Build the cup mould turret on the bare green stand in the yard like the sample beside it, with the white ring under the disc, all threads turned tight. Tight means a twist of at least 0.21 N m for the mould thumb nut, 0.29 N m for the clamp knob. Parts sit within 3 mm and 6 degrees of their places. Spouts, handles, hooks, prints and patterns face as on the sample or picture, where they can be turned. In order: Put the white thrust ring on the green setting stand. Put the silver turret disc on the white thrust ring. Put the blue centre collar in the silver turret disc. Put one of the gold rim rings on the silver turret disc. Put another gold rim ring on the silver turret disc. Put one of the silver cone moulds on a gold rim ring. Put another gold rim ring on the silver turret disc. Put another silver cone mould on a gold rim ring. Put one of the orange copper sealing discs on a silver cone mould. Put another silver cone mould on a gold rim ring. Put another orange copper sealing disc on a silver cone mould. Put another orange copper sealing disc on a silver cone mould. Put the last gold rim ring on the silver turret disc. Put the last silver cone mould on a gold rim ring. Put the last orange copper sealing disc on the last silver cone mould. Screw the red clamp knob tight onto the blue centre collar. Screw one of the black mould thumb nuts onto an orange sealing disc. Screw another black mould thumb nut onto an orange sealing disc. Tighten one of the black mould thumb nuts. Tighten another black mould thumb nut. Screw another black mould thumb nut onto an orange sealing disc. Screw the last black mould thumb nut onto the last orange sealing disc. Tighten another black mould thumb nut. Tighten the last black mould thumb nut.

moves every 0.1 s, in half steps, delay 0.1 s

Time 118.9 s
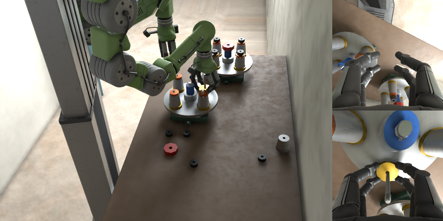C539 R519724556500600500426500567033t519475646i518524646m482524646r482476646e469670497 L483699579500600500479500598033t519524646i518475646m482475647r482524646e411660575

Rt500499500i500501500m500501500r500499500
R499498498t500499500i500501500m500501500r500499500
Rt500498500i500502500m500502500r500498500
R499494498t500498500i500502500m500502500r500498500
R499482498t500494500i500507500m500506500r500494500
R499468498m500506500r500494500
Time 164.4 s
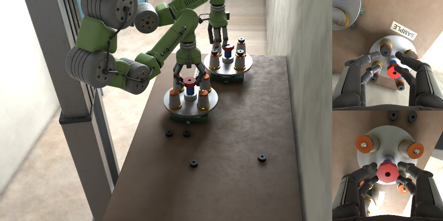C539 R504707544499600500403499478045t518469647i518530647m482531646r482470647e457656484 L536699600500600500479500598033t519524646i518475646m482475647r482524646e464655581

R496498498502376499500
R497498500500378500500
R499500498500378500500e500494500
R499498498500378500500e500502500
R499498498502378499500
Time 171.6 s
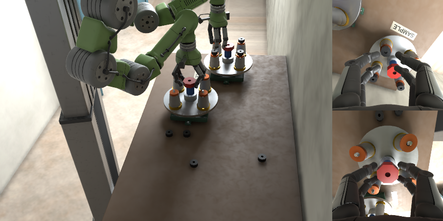C539 R504707544500600500400500510045t519470647i518531647m482530646r482469647e457658484 L536699600500600500479500598033t519524646i518475646m482475647r482524646e464655581

R499500498502378499500
R497500500500378500500
R497498500500376500500
R499498498500376500500e499492498
R499498498502378499500
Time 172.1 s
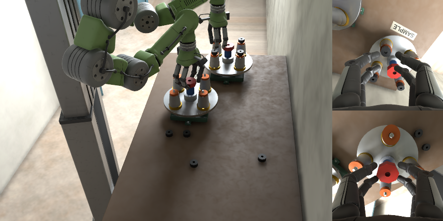C539 R504707544500600500445500416045t519470647i518531647m482530646r482469647e457654483 L536699600500600500479500598033t519524646i518475646m482475647r482524646e464655581

R499500498502378499500e500502500
R499500498500378500500
R497500497500378500500
R499498498500384500500
R497498500502396499500
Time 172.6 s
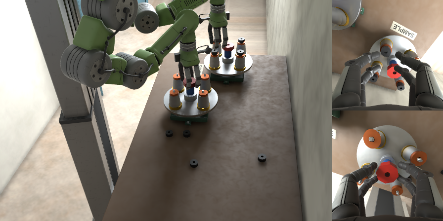C539 R504707544500600500546500411045t519470647i518531647m482530646r482469647e457651483 L536699600500600500479500598033t519524646i518475646m482475647r482524646e464655581

R497498500502426499500
R499498498500456500500
R499500498500480500500
hold
hold
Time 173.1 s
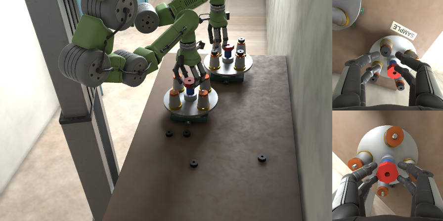C539 R504707544500600500576500435045t519470647i518531647m482530646r482469647e457650483 L536699600500600500479500598033t519524646i518475646m482475647r482524646e464655581

hold
R497498497500502500500t500505500i500495500m500496500r500505500
hold
R499500498500506500500t500505500i500495500m500496500r500505500e501512502 Le500498500
R499500498500512500500i500495500m500496500r500505500
R499500498500532500500t500500499i500495500m500496500r500505500
R499498498500558500500i500501500m500496500r500500499
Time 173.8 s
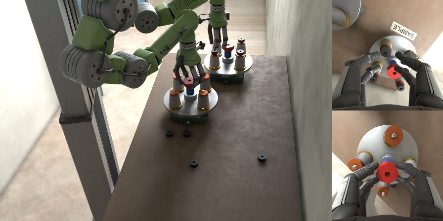C539 R504707544500600500572500430036t519474647i518525647m482526646r482474647e457652483 L536699600500600500479500598033t519524646i518475646m482475647r482524646e464655581

R499500498500588500500t500505499i500496499m500497499r500504499
R499500498500608500500t500510498i500490497m500491497r500511497
R497498500500620500500t500514497i500483495m500485495r500518495
R499498498499622498500t500513496m500484495r500518494
R499498498500622500500
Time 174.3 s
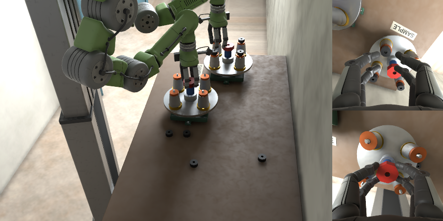C539 R504707544500600500494500400033t519475646i518524646m482525646r482476646e457657483 L536699600500600500479500598033t519524646i518475646m482475647r482524646e464655581

R499498498500622500500m500484495
R499498498500624500500i500483495r500516495e503512503
R499498498500624500500
R499498498500622500500
R499498498500622500500
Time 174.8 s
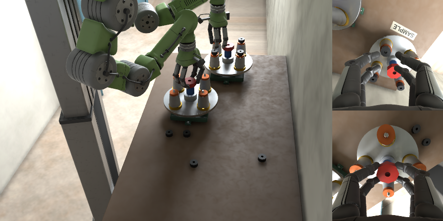C539 R504707544500600500409500458033t519476646i518524646m482525646r482476646e458661484 L536699600500600500479500598033t519524646i518475646m482475647r482524646e464655581

R499498498500622500500
R499498498500624500500
R497498497500624500500
R497498497500622500500
R499498498500622500500
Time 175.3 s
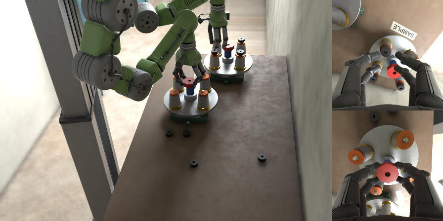C539 R504708544500600500421500561033t519476646i518524646m482525646r482476646e458667485 L536699600500600500479500598033t519524646i518475646m482475647r482524646e464655581

R499498498500622500500e501506502
R499498498500622500500
R497498497500622500500e500500500
R499498498502624499500e500498500
R499498498502622499500e499496498
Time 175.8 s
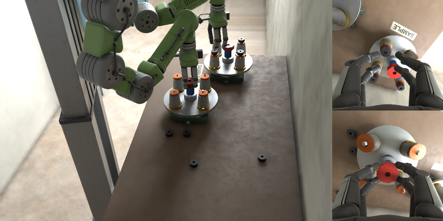C539 R504708544500600500516500599033t519476646i518524647m482525646r482476646e459668486 L536699600500600500479500598033t519524646i518475646m482475647r482524646e464655581

R497498497500622500500e500498500
R499498498500622500500e501502502
R499498498500616500500
R499498498500604500500
R499498498500576500500
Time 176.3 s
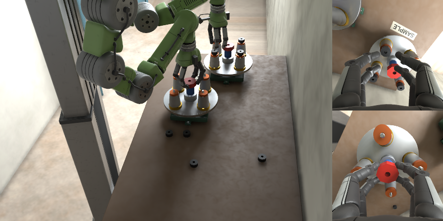C539 R504708544500600500593500536033t519476646i518524647m482524646r482476646e459670486 L536699600500600500479500598033t519524646i518475646m482475647r482524646e464655581

R499498498500544500500
R499498498502520499500
hold
hold
hold
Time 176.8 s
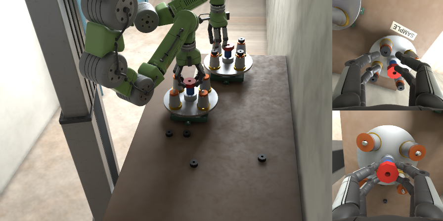C539 R504708544500600500600500507033t519476646i518524647m482524646r482476646e459671486 L536699600500600500479500598033t519524646i518475646m482475647r482524646e464655581

R499498498500498500500t500506499i500491498m500492498r500508498
Rt500501500i500499500m500500501r500501500
R499498498500496500500t500499500i500501500m500501500r500499500
R499498498500490500500t500499500i500502500m500502500r500499500
R499500498500468500500t500498500i500502500m500502500r500499500
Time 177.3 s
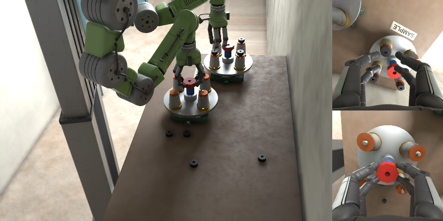C539 R504707544500600500599500511037t519474647i518526647m482526647r482474647e459671486 L536699600500600500479500598033t519524646i518475646m482475647r482524646e464655581

R499500498500442500500t500497500i500502500m500503500r500498500
R497500497499412498500t500497500i500503500r500497500
R497500497500392500500r500498499
R497498500500382500500i500503500m500501500
R497498500500378500500m500501500r500499500
